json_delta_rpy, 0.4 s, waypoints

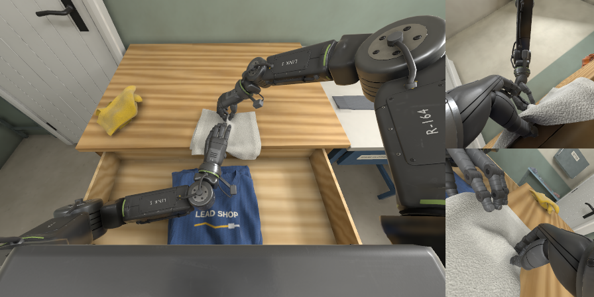R 563 -15 160, 0 0 -100, 3 100 0, 5, tips 13 28 106, 18 45 106, 4 46 105, -11 39 102, -23 40 92. L 453 -10 177, 83 -22 -52, -50 14 -86, 73, tips 13 3 104, 18 -83 106, 3 -83 105, -11 -83 102, -23 -79 90. Base. Head 0 57. Camera 123 0 637, 54 0 -84, 0 -100 0

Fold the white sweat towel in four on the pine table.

{"right": {"position": {"x": -0.1, "y": 0.1, "z": -0.5}, "grip": 0.00, "thumb": {"thumb_x": 0.7, "thumb_y": 16.7, "thumb_z": -5.5}, "index": {"index_x": -0.9, "index_y": -10.3, "index_z": -3.9}, "middle": {"middle_x": -0.4, "middle_y": -4.0, "middle_z": -1.5}, "ring": {"ring_x": 0.1, "ring_y": 0.1, "ring_z": 0.3}, "little": {"little_x": 0.1, "little_y": 0.7, "little_z": 0.0}}, "left": {"position": {"x": -2.0, "y": 1.2, "z": -2.8}, "grip": 0.73, "thumb": {"thumb_x": 0.0, "thumb_y": -8.8, "thumb_z": 0.0}, "index": {"index_x": 0.0, "index_y": 6.3, "index_z": 0.0}, "middle": {"middle_x": 0.0, "middle_y": 7.7, "middle_z": 0.0}, "ring": {"ring_x": 0.0, "ring_y": 8.8, "ring_z": 0.0}, "little": {"little_x": 0.0, "little_y": 9.2, "little_z": 1.5}}, "base": {"forward": 0.0, "left": 0.2, "turn_left": 0.0}}
